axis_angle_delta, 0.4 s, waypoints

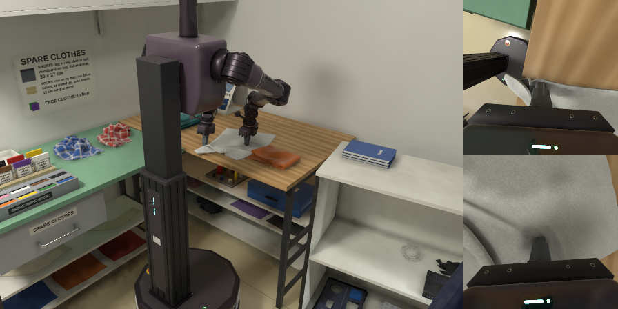R 523 56 818, 17 21 -96, 98 0 17, 0. L 340 194 818, -17 -4 -98, 96 20 -18, 0. Base. Camera -1002 -1077 1661, 70 57 -43, 64 -77 2

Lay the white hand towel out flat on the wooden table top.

right position: 0.0 0.0 -0.1; rotation: -0.74 0.52 -0.44 0.1
left position: -3.1 -0.6 0.0; rotation: -0.02 1.00 -0.01 1.0
base: 0.0 0.0 0.0
